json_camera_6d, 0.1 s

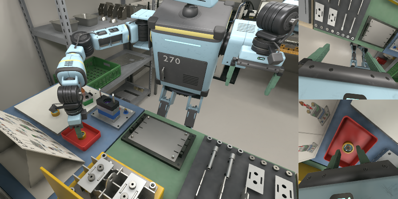R -320 144 811, -4 79 61, -25 -60 76, 48. L 322 -44 576, -4 79 61, -91 -28 31, 110. Base. Camera 648, 3 -79 -61
{"right": {"position": [-0.320, 0.144, 0.811], "rotation": [-0.968, 0.124, -0.220, -0.250, -0.596, 0.763], "gripper": 0.048}, "left": {"position": [0.322, -0.044, 0.576], "rotation": [-0.418, 0.540, -0.731, -0.908, -0.280, 0.312], "gripper": 0.110}, "base": [0.000, 0.000, 0.000]}

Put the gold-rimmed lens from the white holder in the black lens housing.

{"right": {"position": [-0.323, 0.119, 0.795], "rotation": [-0.968, 0.124, -0.219, -0.250, -0.596, 0.763], "gripper": 0.048}, "left": {"position": [0.322, -0.044, 0.577], "rotation": [-0.418, 0.540, -0.731, -0.908, -0.280, 0.312], "gripper": 0.110}, "base": [0.000, 0.000, 0.000]}
